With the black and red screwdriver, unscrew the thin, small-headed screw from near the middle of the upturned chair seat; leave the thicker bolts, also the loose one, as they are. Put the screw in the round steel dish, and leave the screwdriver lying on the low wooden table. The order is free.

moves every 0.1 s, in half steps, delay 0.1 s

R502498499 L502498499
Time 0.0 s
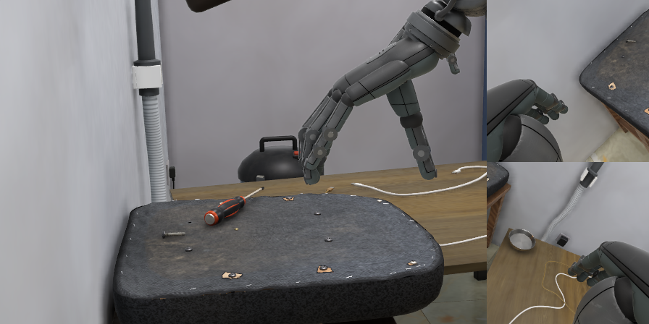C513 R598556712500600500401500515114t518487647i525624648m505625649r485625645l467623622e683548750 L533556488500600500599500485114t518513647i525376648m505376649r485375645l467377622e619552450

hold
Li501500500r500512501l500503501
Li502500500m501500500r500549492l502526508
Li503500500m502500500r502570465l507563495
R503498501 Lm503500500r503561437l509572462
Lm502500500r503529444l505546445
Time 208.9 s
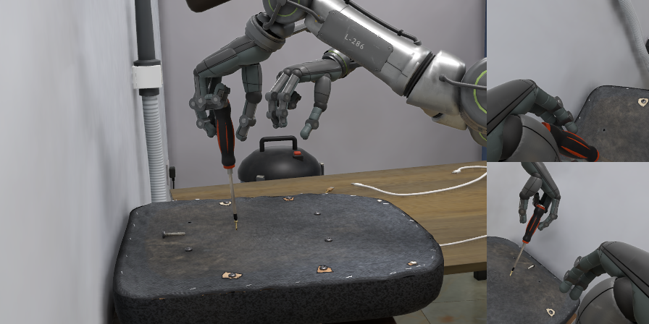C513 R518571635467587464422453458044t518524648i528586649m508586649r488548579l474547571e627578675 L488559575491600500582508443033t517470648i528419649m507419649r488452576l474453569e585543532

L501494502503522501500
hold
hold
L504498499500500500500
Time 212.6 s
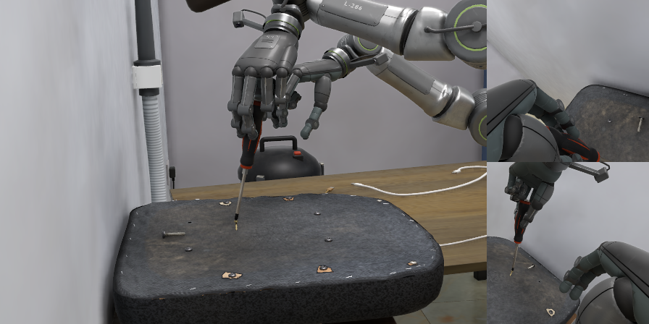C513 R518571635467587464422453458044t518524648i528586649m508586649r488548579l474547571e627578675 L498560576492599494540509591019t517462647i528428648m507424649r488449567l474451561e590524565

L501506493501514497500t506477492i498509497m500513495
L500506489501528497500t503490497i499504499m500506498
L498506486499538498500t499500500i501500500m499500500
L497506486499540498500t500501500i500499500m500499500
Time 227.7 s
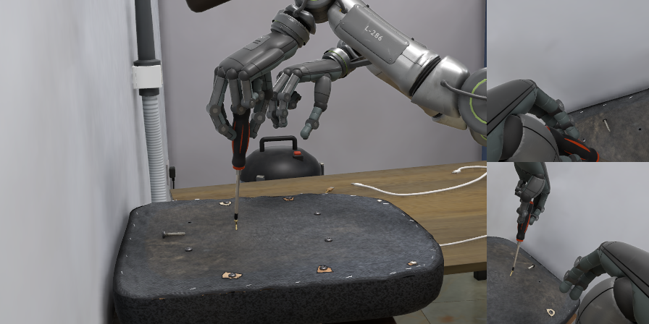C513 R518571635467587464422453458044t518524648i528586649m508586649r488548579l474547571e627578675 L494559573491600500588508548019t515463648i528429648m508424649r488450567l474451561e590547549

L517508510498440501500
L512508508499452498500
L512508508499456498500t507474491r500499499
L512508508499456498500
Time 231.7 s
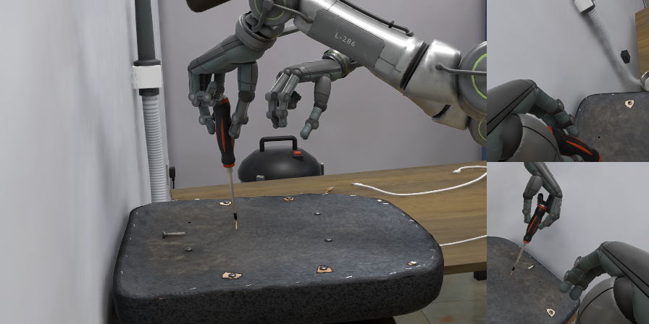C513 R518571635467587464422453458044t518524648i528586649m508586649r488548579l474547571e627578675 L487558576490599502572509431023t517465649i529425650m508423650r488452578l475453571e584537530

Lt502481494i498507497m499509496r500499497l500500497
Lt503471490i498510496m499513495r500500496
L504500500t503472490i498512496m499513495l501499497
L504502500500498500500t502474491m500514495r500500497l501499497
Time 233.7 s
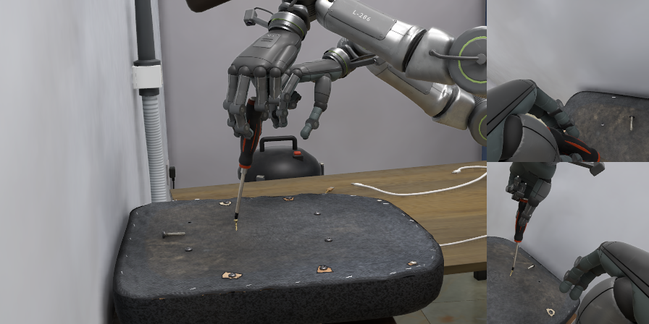C513 R518571635467587464422453458044t518524648i528586649m508586649r488548579l474547571e627578675 L497559575491599495553509584019t517462648i528428649m507424649r488449567l474450560e590535560

L510508504499472498500
hold
hold
hold
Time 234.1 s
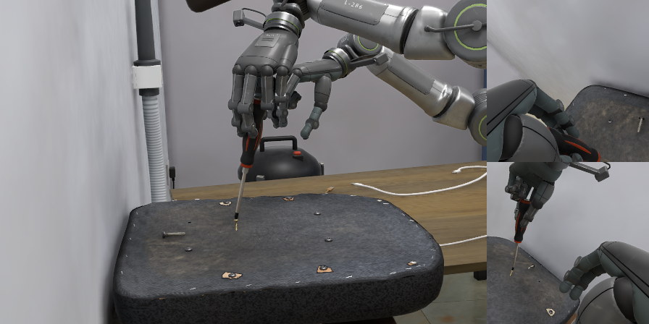C513 R518571635467587464422453458044t518524648i528586649m508586649r488548579l474547571e627578675 L498559576491599494540509591019t517462648i528428649m507424649r488449567l474450560e590523565

hold
L502508495499514498500t503482495i499507498m500510497
L500508489499528498500t501495498i500502499m500503499
L498508486499538498500t500501500i500499500m500499500
L496508484499540498500
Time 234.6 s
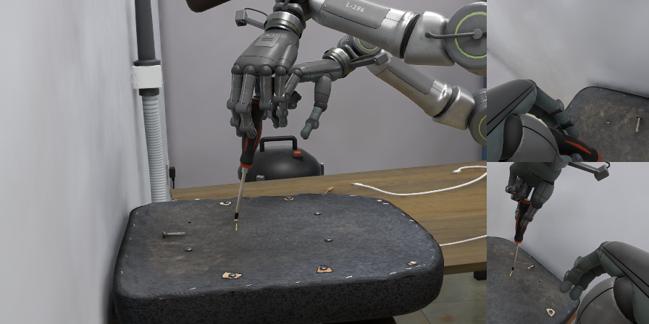C513 R518571635467587464422453458044t518524648i528586649m508586649r488548579l474547571e627578675 L498559576491599494546509588020t517463648i529427649m507424649r488449567l474450560e590528563

L497506486499542498500t500501500i499499500m500499500
L496502489499544498500i500499500m500499500
L489500489499562496500t499503500i500497500m500497500
L480496489496586495500t500506500i500494500m500495500r500501502l500501502
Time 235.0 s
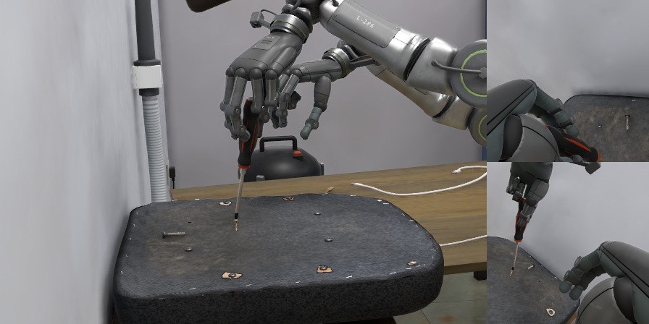C513 R518571635468587464422453458044t518524648i528586649m508586649r488548579l474547571e627578675 L496560574491599496566509574024t517465648i528425649m507422649r488449567l474450560e590541557

L475494491494606496500t500506500i500493500r500503507l501503506
L474490493495616498500t501503500i500495500m500498500r500501506l501502505
L476488499496618500500i500499500m500501500r500501503l501503504
L478488505496614501500r500500502l501502503
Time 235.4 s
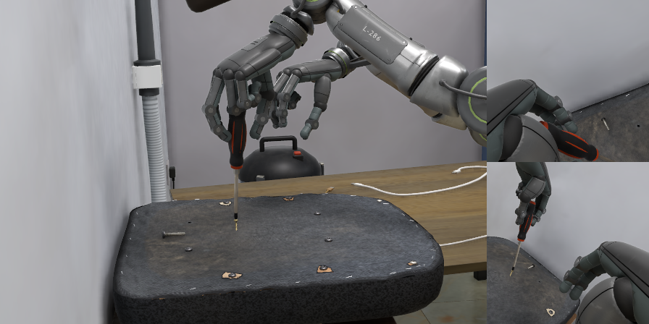C513 R518571635467587464422453458044t518524648i528586649m508586649r488548579l474547571e627578675 L492560573493600497596508526035t517470648i528418649m507417649r488451572l474453565e589548546

L482490509497608503500r500499504l501501503
L487492510497600503500r500499504
L489492511500596504500r500500502l501500502
L493492509500580504500r500501502l500500502
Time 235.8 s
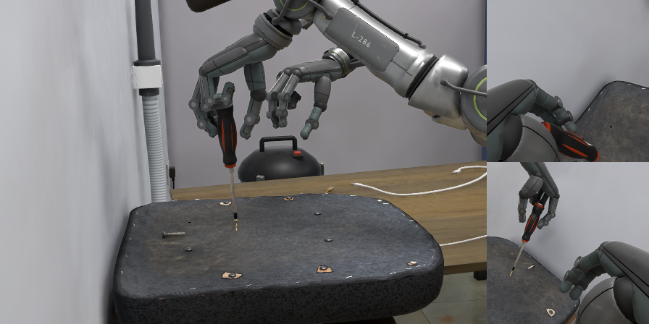C513 R518571635467587464422453458044t518524648i528586649m508586649r488548579l474547571e627578675 L489559574492600499592507461034t518470648i528418649m507419649r488450576l475454569e586545534

L496494506501552504500
L501494502l500499501
Lr500501501
hold
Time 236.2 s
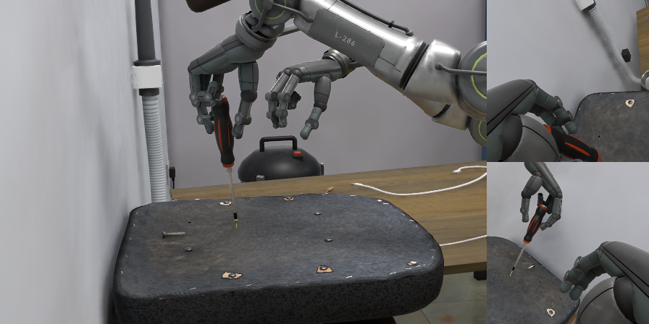C513 R518571635467587464422453458044t518524648i528586649m508586649r488548579l474547571e627578675 L487558576490600502572508431034t518470648i528418649m507419649r488451578l474454570e584537530

hold
Lt500498500i500502500m500503500
Lt500495500i500505500m500506500
Lt500492500i500509500m500509500
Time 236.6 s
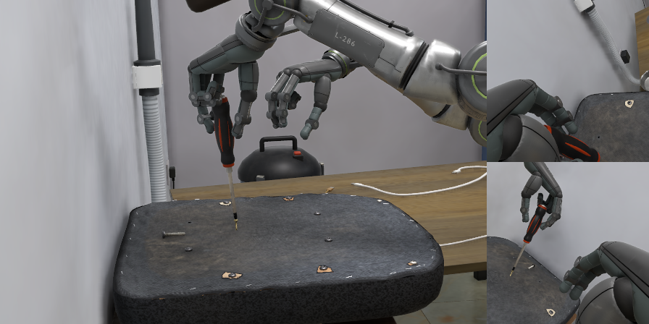C513 R518571635468587464422453458044t518524648i528586649m508586649r488548579l474547571e627578675 L487558576490599502572509431032t518469648i528419649m507420649r488452578l475454571e584537530

Lt500491500i500504500m500505500
Lt500502500i500505500m500500499
Lt500497499i500501500m500503499
Lt501487496i499506498m500509496r500500498l500500498
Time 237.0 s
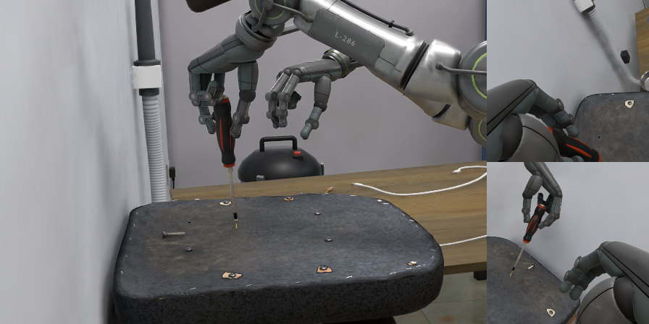C513 R518571635467587464422453458044t518524648i528586649m508586649r488548579l474547571e627578675 L487558576490599502572509431025t518467648i529426649m507423649r488452578l475454571e584537530

Lt502476493i498509497m500513496r500500496l501500497
L503500501t503472491i498512496m500514494
L503502501r500500496l501499497
L504504499500488500500r500500497l501499497
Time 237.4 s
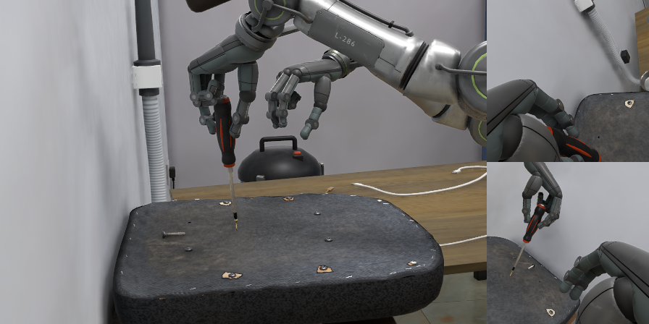C513 R518571635467587464422453458044t518524648i528586649m508586649r488548579l474547571e627578675 L487558576490599502572509431021t518465648i528427649m508425649r488452575l475454568e584537530

L509506494502460499500r500500497l501499497
L511508489504434499500r500499497l500499497
L513510488506416498500
L515510490506404498500r500499497l500500497
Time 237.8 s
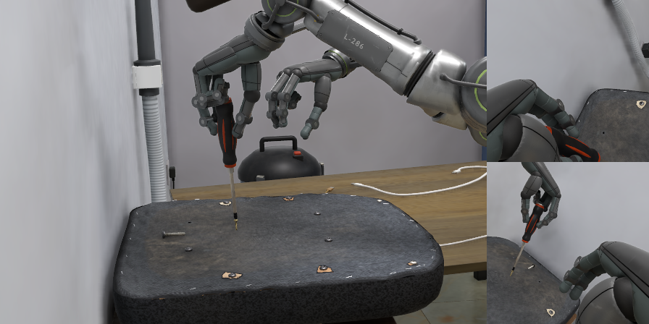C513 R518571635467587464422453458044t518524648i528586649m508586649r488548579l474547571e627578675 L488558575490600501586509451021t516464647i529427649m508424649r488452571l475452564e585542531

L520510490506396498500
L525510492506388498500t508474491m499515494r500499497l500499498
L528510495504384499500
L530510501504382500500
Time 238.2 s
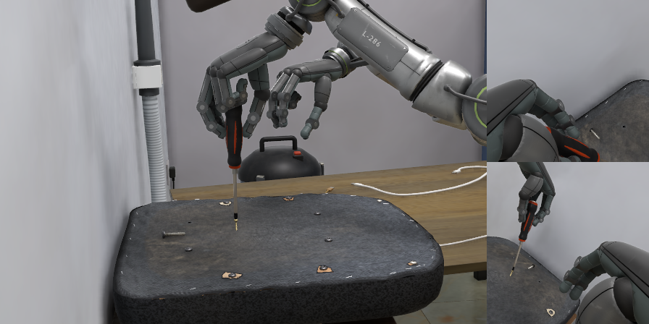C513 R518571635467587464422453458044t518524648i528586649m508586649r488548579l474547571e627578675 L491559573491600500599509511020t515464647i529428648m508424649r488451568l474452561e589549540

L533510506503382501500r499498499l500499499
L530508510503400501500
L522508511500424500500
L515508509498444501500t509474491r500499499
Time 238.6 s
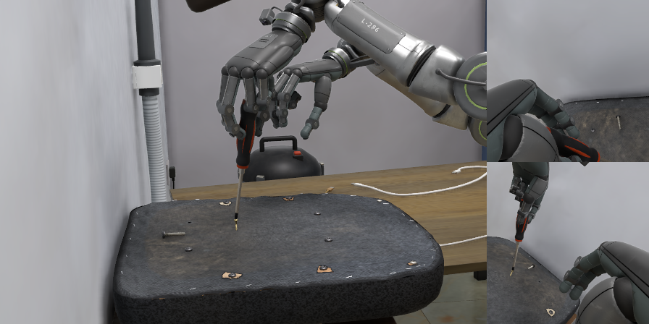C513 R518571635467587464422453458044t518524648i528586649m508586649r488548579l474547571e627578675 L496559574491600498572508569020t515464647i529428648m508425649r488449567l474450560e590544554

L512508508497454499500
L510508509500456500500
L510508509500458500500
L509508505500466500500
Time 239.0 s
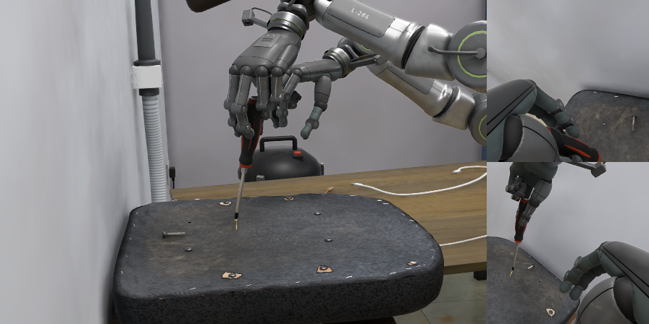C513 R518571635467587464422453458044t518524648i528586649m508586649r488548579l474547571e627578675 L497559575491599495550509586020t516464647i529427649m508425649r488449566l474450560e590533561

L509508501
hold
Lt509474491
hold
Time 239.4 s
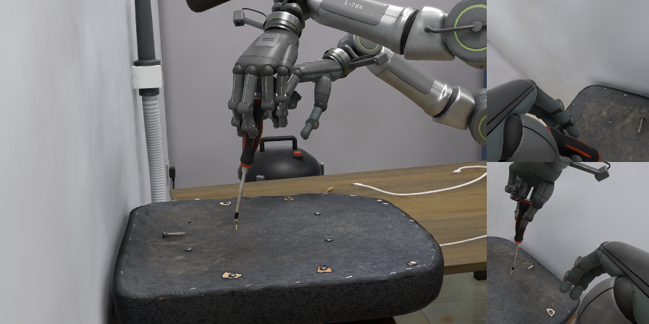C513 R518571635467587464422453458044t518524648i528586649m508586649r488548579l474547571e627578675 L498559576491599494540509591020t516464647i529427649m508425649r488449566l474450560e590524565

hold
L502508495501514497500t504487496i499506498m499507497
L499508492499528498500t499500500i500501500m500499500
L497508486499538498500t499500500i500499500
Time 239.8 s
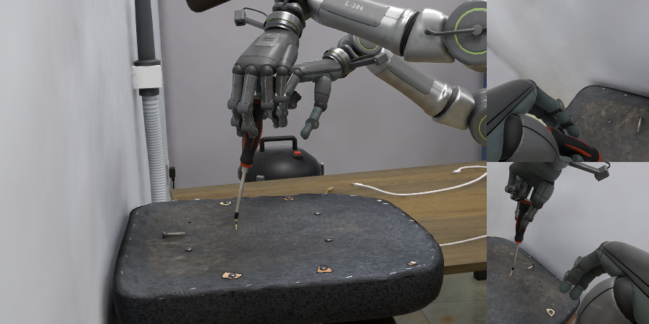C513 R518571635467587464422453458044t518524648i528586649m508586649r488548579l474547571e627578675 L498559576492599494544509589021t517465647i529427649m507425649r488449566l474450560e590525564

L496506484499540498500t499500500
L494502485499542498500t500500499i500499500m500499500
L495498487500544500500t500501500i500499500m500498500
L489496489497562499500t500505500i500495500m500494500r500500501l500500501
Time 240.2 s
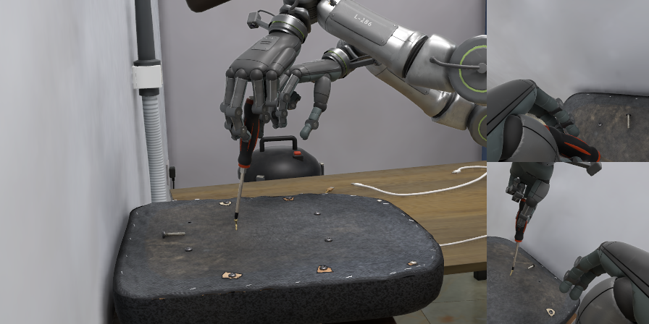C513 R518571635468587464422453458044t518524648i528586649m508586649r488548579l474547571e627578675 L496560574492600496564508576025t516467647i529425649m507423649r488449566l474450560e590538559

L482494488497584497500t501505500i499493500m500495500r500501502l500501502
L477492490495604498500t501503500m500497500r500503507l501502506
L474490493495616498500i499498500r500502504l502504506
L475490502496618500500r500502507l501502506
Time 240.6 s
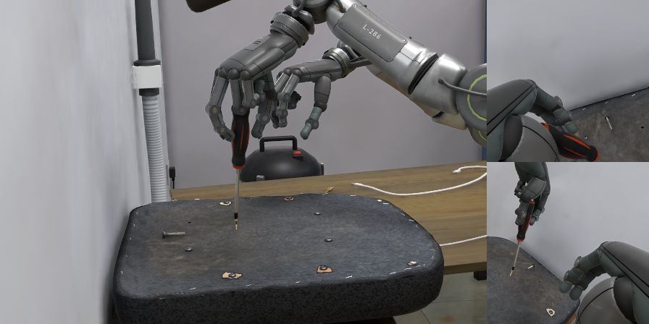C513 R518571635467587464422453458044t518524648i528586649m508586649r488548579l474547571e627578675 L493560573492600497593508535035t517471647i528418649m507418649r488451571l474452564e590547549

L478488505496614501500r500501506l500500504
L482490509497606503500l500499504
L487492510497600503500l500500502
L489494511499594503500r500500502l501500502
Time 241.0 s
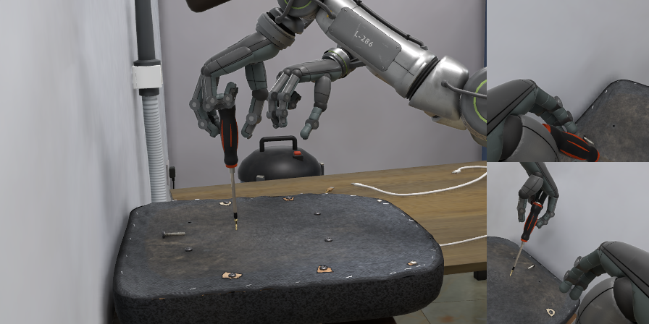C513 R518571635467587464422453458044t518524648i528586649m508586649r488548579l474547571e627578675 L489559574491600499594508468035t517471647i528419649m507418649r488452577l474453570e587546536

L493494509499580503500r500500501
L498494505501550504500
hold
L503498501503506501500
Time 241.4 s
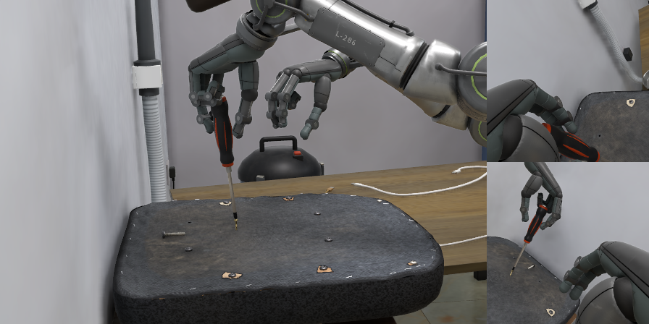C513 R518571635467587464422453458044t518524648i528586649m508586649r488548579l474547571e627578675 L487558576490599501572508432035t517471647i528419649m507418649r488452579l475453571e584538531

hold
hold
hold
Lt501498500i500502500m500503500
Lt501495500i500505500m500506500
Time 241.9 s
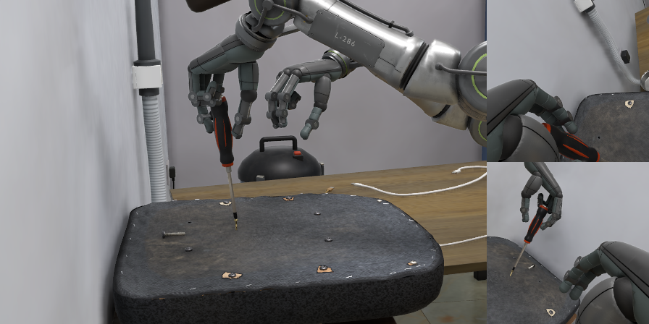C513 R518571635468587464422453458044t518524648i528586649m508586649r488548579l474547571e627578675 L487558576490599502572509431035t517471647i528419649m507418649r488452579l475453571e584537530

L504498499t501492500i500509500m500509500
Lt500490500i500504500m500505500
Lt500502500i500504500m500500499
Lt500499500i500501500m500503499
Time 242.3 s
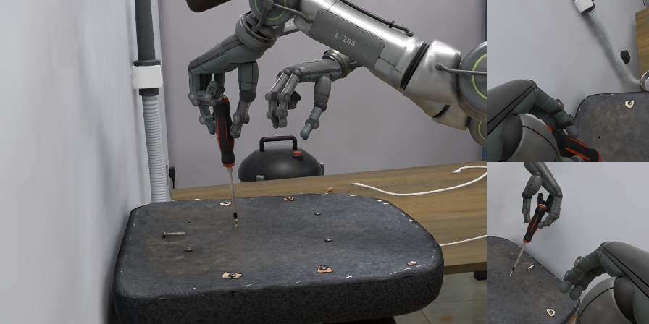C513 R518571635467587464422453458044t518524648i528586649m508586649r488548579l474547571e627578675 L487558576490599502572509431023t518465648i528425649m508423650r488452579l475453571e584537530

Lt501489497i499506498m500509497r500500498l500500498
Lt502477493i499509497m499512496r500500496l500500497
Lt503473491i498511496m499513495
L503500501t502476492i499509497r500500496l501499497
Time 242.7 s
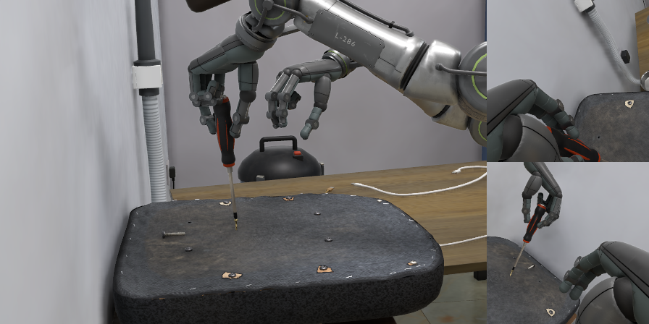C513 R518571635467587464422453458044t518524648i528586649m508586649r488548579l474547571e627578675 L487558576490599502572509431020t518464648i528428648m507425649r488452576l475453569e584537530

L504502499500488500500t501483495i499507498m500510496r500500497l501499497
L507506495502460499500r500500497
L511508489503434497500t501482495i499508498m500511496r500499497l500500497
L513508488505416496500t502479493i498509497m499512495r500499497
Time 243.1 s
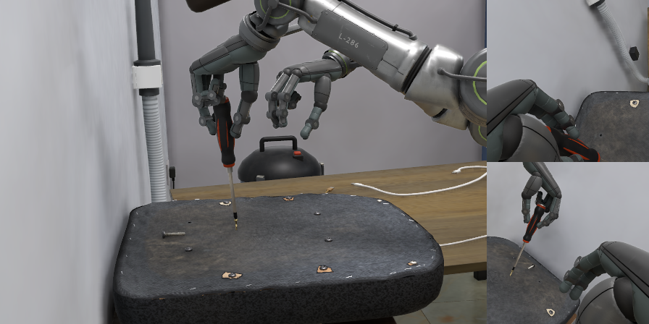C513 R518571635467587464422453458044t518524648i528586649m508586649r488548579l474547571e627578675 L488558575490599502580509441020t517464647i528428648m507425649r488452573l475452566e584540530

L517508489506404498500t504476492i498509497m499514495r500499497l500500497
L520508490504398499500t505474491i498509497r500499497l500499497
L524508490504390500500t506474491r500499497
L527508493504384500500
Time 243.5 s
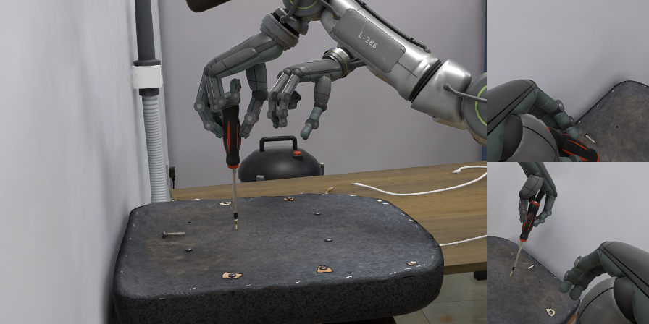C513 R518571635467587464422453458044t518524648i528586649m508586649r488548579l474547571e627578675 L490559573491600501599509493019t516464647i528429648m507425649r489451569l474452562e588548537

L530508501504380500500m500514494r499499498l500499499
L533508506503382501500
L528508510501400502500
L522508511498424501500
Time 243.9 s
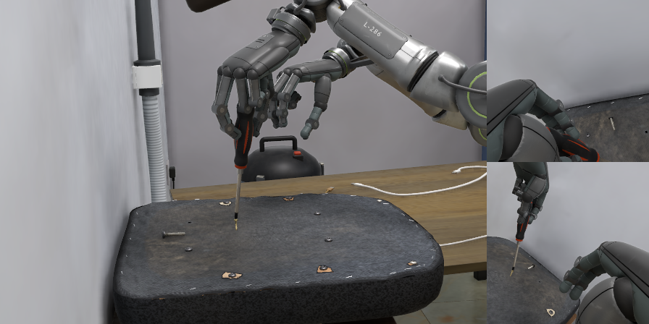C513 R518571635467587464422453458044t518524648i528586649m508586649r488548579l474547571e627578675 L495559573491600499580508559019t516464647i528429648m508425649r488450567l474450561e590546551

L515508509497444499500
L512508508499454498500
L512506508499456498500t507475491r500499499
L512506508499458498500
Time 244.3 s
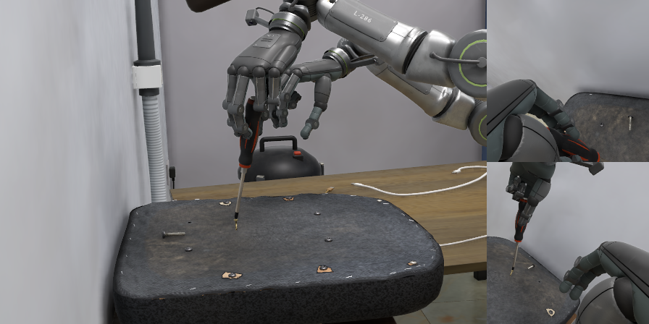C513 R518571635467587464422453458044t518524648i528586649m508586649r488548579l474547571e627578675 L497559575491599496555509583019t516464647i528429648m508425649r488450567l474450561e590536560

L510506504499468498500
L509506501499482498500
hold
L506506498
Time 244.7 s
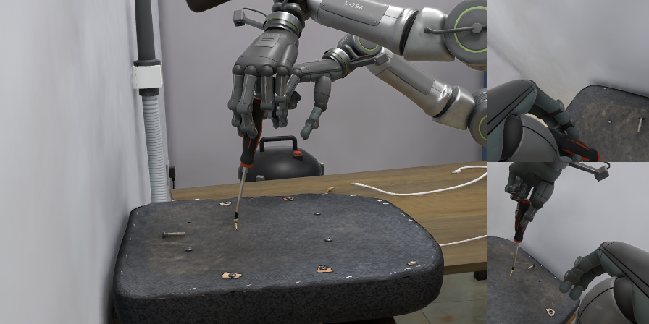C513 R518571635467587464422453458044t518524648i528586649m508586649r488548579l474547571e627578675 L498559576492599494540509591019t517464647i528429648m508425649r488449567l474450561e590524565

hold
hold
L502506495499514498500t506477492i498508497m499513495
L500506489499528498500t503489497i499504499m499506498
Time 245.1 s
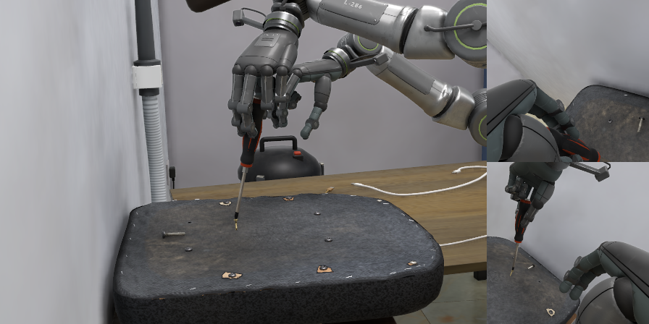C513 R518571635467587464422453458044t518524648i528586649m508586649r488548579l474547571e627578675 L498559576492599494540509591019t517464647i528429648m508425649r488449567l474450561e590523565

L498506486499538498500t500501500i500501500m500501500
L497506486499540498500i500499500m500499500
L497506486499542498500
L496504489499544498500t499500500i500499500m500499500
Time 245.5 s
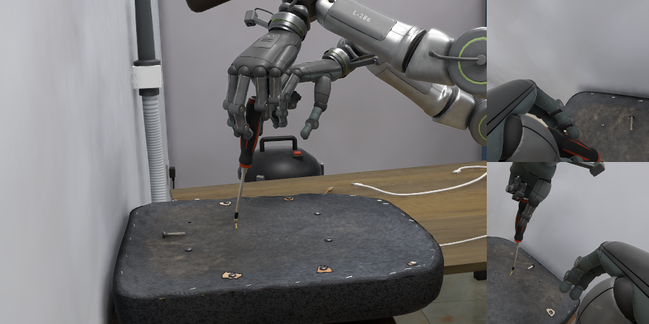C513 R518571635467587464422453458044t518524648i528586649m508586649r488548579l474547571e627578675 L497559575491599495559509580022t517466647i528428649m508424649r488449567l474450560e590535560

L488502487499562496500t499501500i500499500m500498500
L480498489496586495500t499505500i500494500m500494500r500501502l500501502
L475494491494606496500t500505500i500492500m500494500
L474490493495616498500i500492500m500496500r500502507l501502506
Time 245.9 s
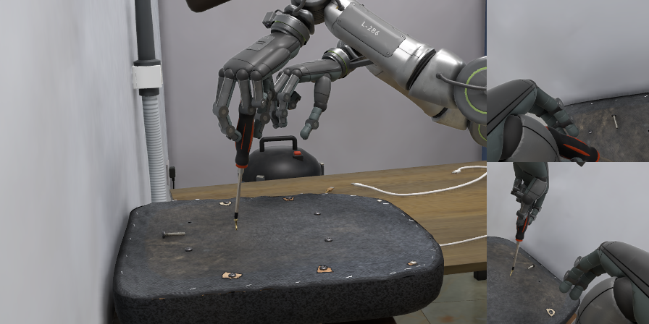C513 R518571635468587464422453458044t518524648i528586649m508586649r488548579l474547571e627578675 L494560573492600497586508551030t517469648i528423649m508420649r488450568l474451561e590545553

L476488499496618500500t501501501i500497501r500501505l501501503
L478488505496614501500m500501500l501502506
L482490509497608503500t500499500r500500502l501501505
L487492510497602503500r500500502
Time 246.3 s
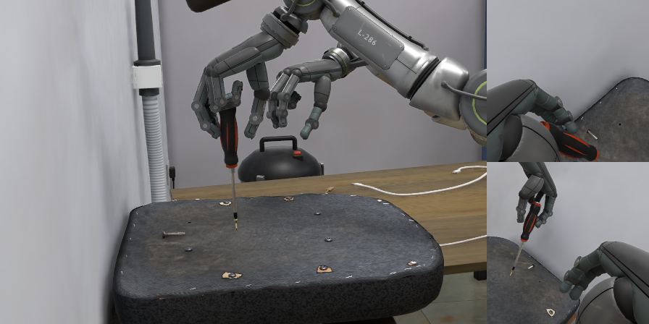C513 R518571635467587464422453458044t518524648i528586649m508586649r488548579l474547571e627578675 L490559574493600498598507484036t518471648i528418650m508418649r488451573l474453567e588547539

L491492510498596505500r500500502
L493492509500582504500r500500502l500500501
L496494506501552504500r500500502l500500501
L499494503r500500502
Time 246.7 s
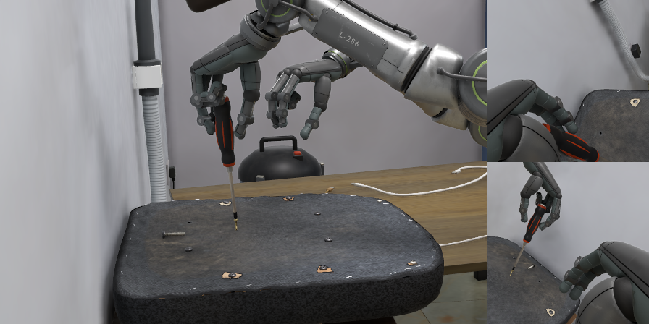C513 R518571635467587464422453458044t518524648i528586649m508586649r488548579l474547571e627578675 L488558575491600501576507435034t518471648i528419650m508418649r488451576l475453570e584540531

L503496501
Lr500501502
hold
Lt500498500i500504500m500503500
Lt500494500i500506500m500507500
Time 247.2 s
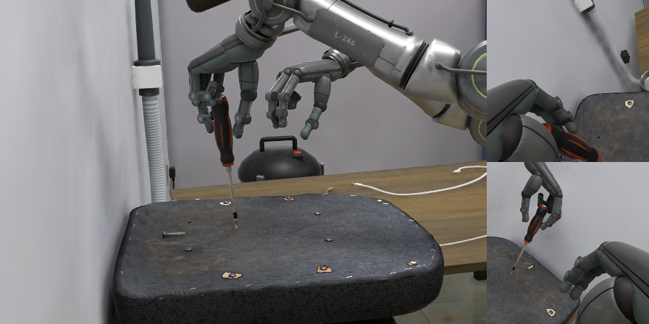C513 R518571635468587464422453458044t518524648i528586649m508586649r488548579l474547571e627578675 L487558576490599502572509431034t518471648i528419650m508418649r488452579l474453571e584537530

Lt500491500i500506500m500510500
Lt500491500i500507499m500506499
Lt500499499i500502499m499502499
Lt501489497i499506498m499506497r500500498l501500498
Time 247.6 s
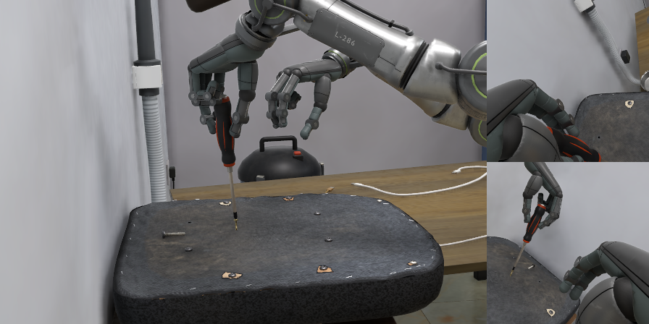C513 R518571635467587464422453458044t518524648i528586649m508586649r488548579l474547571e627578675 L487558576490599502572509431022t518465649i529426649m508424650r488452579l474453571e584537530

Lt502482494i498508498m499510496r500500496l501500497
hold
Lt501482495i499508498m500511496r500500496l501499497
L504500499r500500497l501499497
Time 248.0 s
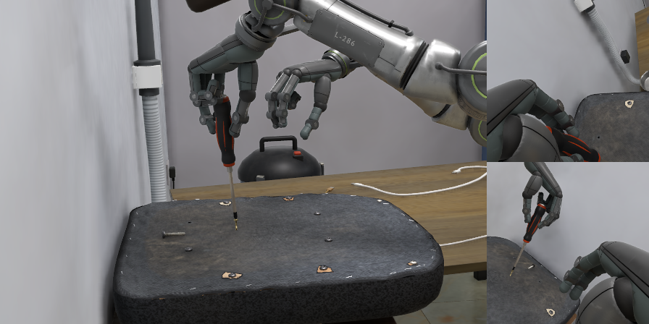C513 R518571635468587464422453458044t518524648i528586649m508586649r488548579l474547571e627578675 L487558576490600502572509431020t518464647i528427649m507425649r488452575l475453568e584537530

L504504499500488500500r500500497
L507506495502460499500r500499497l500500497
L510508492504434499500t501481494r500499497
L513510488504416499500t502479493i498509497m499512495r500499497l500500497
